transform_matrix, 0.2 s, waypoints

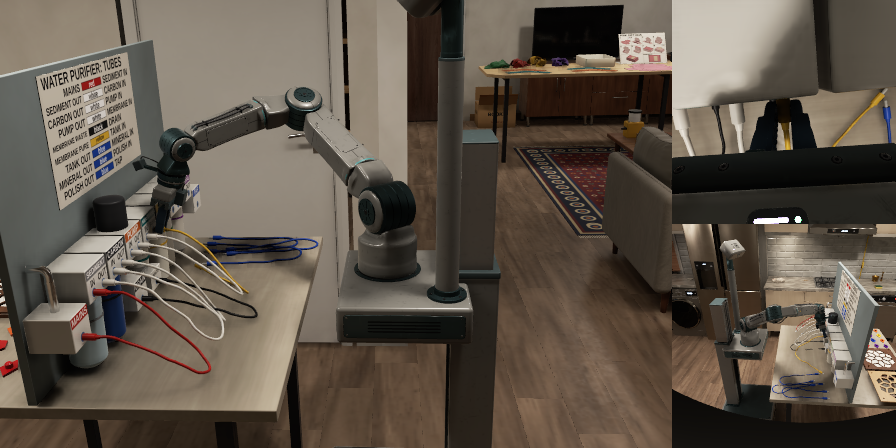R 634 -26 198, 31 0 -95, -1 -100 0, 13. Base. Camera 22 1564 768, 10 -94 -33, -100 -9 -4
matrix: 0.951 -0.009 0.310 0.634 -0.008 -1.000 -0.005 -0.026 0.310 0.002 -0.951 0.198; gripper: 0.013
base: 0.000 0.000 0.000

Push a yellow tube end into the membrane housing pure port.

matrix: 0.945 -0.010 0.326 0.642 -0.009 -1.000 -0.005 -0.026 0.326 0.001 -0.945 0.199; gripper: 0.000
